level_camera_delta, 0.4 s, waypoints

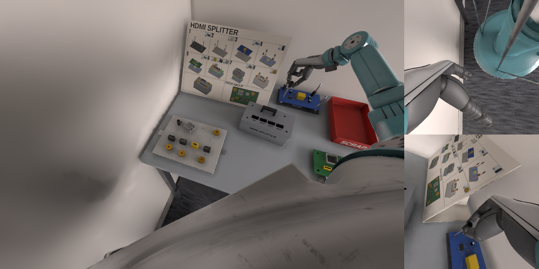R 378 459 553, -13 99 -6, -51 -1 86, 1, tips 15 35 124, 16 58 125, 6 44 63. L -203 834 -239, 31 70 -64, 28 -71 -65, 96, tips 15 12 123, 21 -106 124, 4 -106 125. Base. Head -26 57. Camera 1430, 0 84 54, 100 0 0

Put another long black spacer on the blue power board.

R500511500500500500499t502510497i502490497m500500500 L500500500 B500500500 E501500
